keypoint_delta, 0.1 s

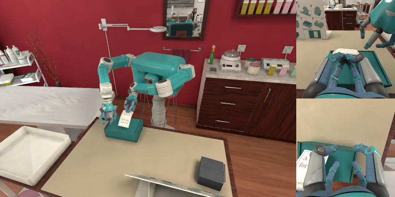R -280 657 736, -3 95 -30, -63 22 75, 51, tips 0 -32 123, 32 0 123, 0 32 123, -33 0 123. L -161 641 807, -22 33 -92, -75 -66 -6, 0, tips 0 6 122, 7 0 121, 0 -6 122, -7 0 121. Base. Camera 817, -2 56 83, 100 4 0

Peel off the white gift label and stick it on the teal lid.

R500502491503498495498501502t500500500i500500500m500500500r500500500 L485506514514496495513497497t499491495i483501489m498517489r514501491
